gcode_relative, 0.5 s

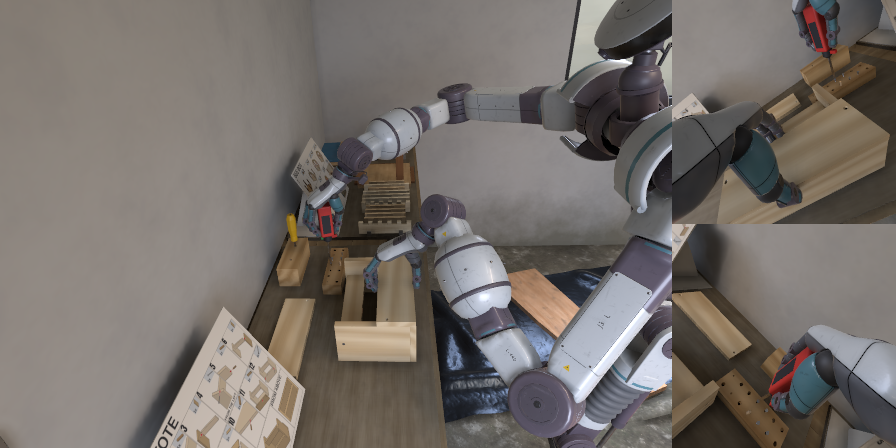R 766 -228 1016, 0 0 -100, 96 29 0, 35, tips 22 29 153, 30 84 155, 5 85 154. L 550 -4 973, 1 2 -100, -100 -1 -1, 88, tips 21 -4 153, 30 -112 155, 6 -113 154. Base. Camera 536 945 1704, 14 -86 -49, -99 -11 -9

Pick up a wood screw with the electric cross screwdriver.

T1 G91 G1 X0.0 Y0.0 Z0.0 A0.0 B0.0 C0.0 S20.4
T2 G91 G1 X0.0 Y0.0 Z0.0 A0.0 B0.0 C0.0 S73.6
